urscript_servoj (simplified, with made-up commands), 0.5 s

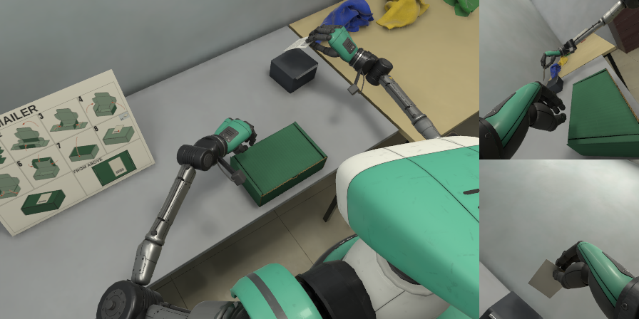R joints 41 38 -20 58 -26 37 64, 709 -333 990, 83 37 -43, 33 30 90, 0, tips 16 42 123, 21 55 125, 4 52 126, -12 50 121, -28 51 109. L joints 49 43 -53 107 80 -42 -24, 494 4 939, 16 -37 -91, -37 84 -41, 4, tips 15 -37 124, 21 -57 126, 4 -57 125, -12 -58 122, -28 -60 109. Torso joints 268. Base. Camera 14 300 1777, 45 -26 -85, -47 -88 2
right: servoj([0.7130, 0.6698, -0.3461, 1.0128, -0.4546, 0.6415, 1.1204])
right: rq_move(255)
right: set_thumb([0.016, 0.042, 0.123])
right: set_index([0.021, 0.055, 0.125])
right: set_middle([0.004, 0.052, 0.126])
right: set_ring([-0.012, 0.050, 0.121])
right: set_little([-0.028, 0.051, 0.109])
left: servoj([0.8571, 0.7526, -0.9245, 1.8679, 1.4046, -0.7317, -0.4136])
left: rq_move(243)
left: set_thumb([0.015, -0.037, 0.124])
left: set_index([0.021, -0.057, 0.126])
left: set_middle([0.004, -0.057, 0.125])
left: set_ring([-0.012, -0.058, 0.122])
left: set_little([-0.028, -0.060, 0.109])
set_torso([0.268])
set_base([0.000, 0.000, 0.0000])

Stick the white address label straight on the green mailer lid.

right: servoj([0.6130, 0.6925, -0.3109, 1.1585, -0.4326, 0.5648, 1.1222])
right: set_thumb([0.016, 0.047, 0.122])
right: set_index([0.020, 0.050, 0.123])
right: set_middle([0.004, 0.049, 0.123])
right: set_ring([-0.012, 0.049, 0.121])
left: servoj([0.8561, 0.7547, -0.9243, 1.8725, 1.4014, -0.7302, -0.4108])
left: set_index([0.021, -0.057, 0.125])
left: set_ring([-0.013, -0.058, 0.122])
